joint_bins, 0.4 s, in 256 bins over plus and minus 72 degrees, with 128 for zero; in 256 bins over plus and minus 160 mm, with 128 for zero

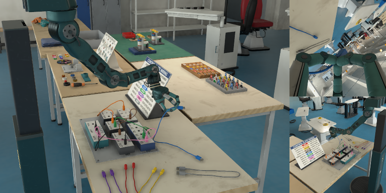R joints -15 34 60 -25 -95 60, 630 -28 1015, 50 -74 -46, 46 -23 86, 1, tips 0 -10 137, 5 3 134, -9 5 137. Torso joints 826. Base. Camera -182 -1478 1744, 37 85 -37, 92 -40 0

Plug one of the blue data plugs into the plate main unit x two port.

123 123 129 121 123 75 0 128 128 128 128 128 128 128 128 128 128 128 128 128
